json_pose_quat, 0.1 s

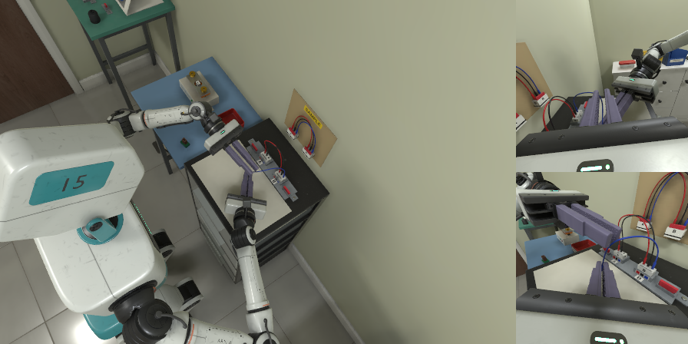R 512 27 51, 57 74 -34, 75 -65 -15, 4. L 511 8 135, 18 -96 -23, -98 -18 0, 14. Base. Camera 191 -350 1128, 30 31 -90, 83 -56 8
{"right": {"position": [0.512, 0.027, 0.051], "rotation": [0.293, -0.762, -0.301, -0.493], "gripper": 0.004}, "left": {"position": [0.511, 0.008, 0.135], "rotation": [0.397, 0.603, -0.501, 0.477], "gripper": 0.014}, "base": [0.000, 0.000, 0.000]}

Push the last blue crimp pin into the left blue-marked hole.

{"right": {"position": [0.511, 0.026, 0.051], "gripper": 0.000}, "left": {"position": [0.511, 0.015, 0.142]}}
